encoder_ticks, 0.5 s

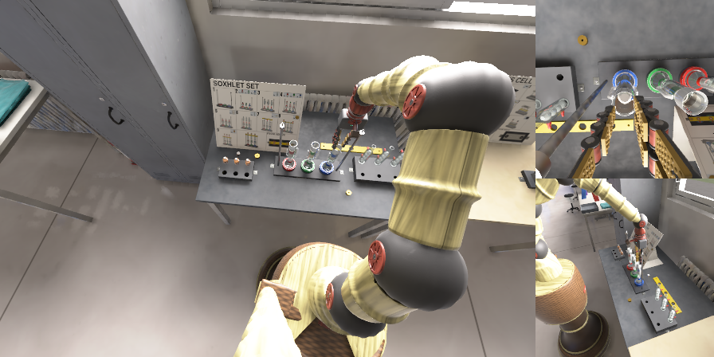R joints -6 19 31 85 0 45 -6, 624 58 979, 0 0 -100, -20 98 0, 27. Torso joints 268. Base. Camera 37 210 1736, 40 12 -91, 29 -96 0
1985,2261,2404,3015,2047,2558,1983,27,268,0,0,2048

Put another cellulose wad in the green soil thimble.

1975,2253,2393,3011,2047,2582,1993,30,268,0,0,2048
